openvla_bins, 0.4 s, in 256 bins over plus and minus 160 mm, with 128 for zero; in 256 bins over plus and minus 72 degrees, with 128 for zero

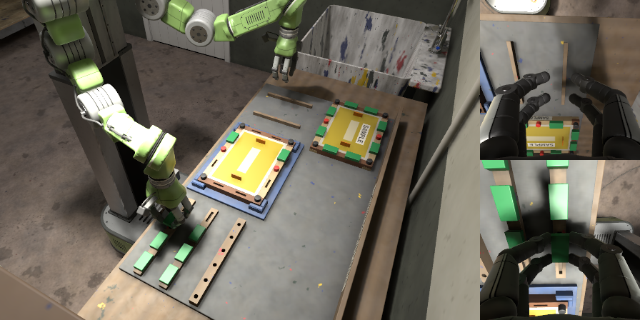R -178 149 905, 0 69 72, -89 -33 31, 20, tips 18 -17 145, 18 19 146, -18 18 145, -18 -18 146. L 158 -306 1238, 0 69 73, 45 -65 61, 30, tips 18 23 146, 18 -23 146, -18 -23 147, -18 23 147. Base. Camera 813, 0 -69 -72

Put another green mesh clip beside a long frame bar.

144 96 127 128 128 128 10 128 128 128 128 128 128 128 128 128 128 128 128 128 128 128 128 128 128 61 128 128 128 128 128 128 128 128 128 128 128 128 128 128 128
